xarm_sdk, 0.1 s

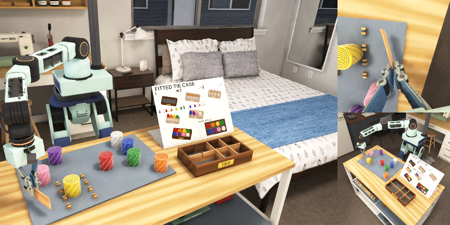R 635 -314 847, 0 0 -100, 41 -91 0, 3. Base. Camera 1470 -312 1474, -77 48 -42, 51 86 4
arm.set_servo_cartesian([635.4, -313.8, 846.7, 179.9, -0.1, 24.1])
arm.set_gripper_position(17)
base.move(0.0, 0.0, 0.0)

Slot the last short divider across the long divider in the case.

arm.set_servo_cartesian([636.3, -306.0, 894.7, 180.0, 0.0, 24.1])
arm.set_gripper_position(0)
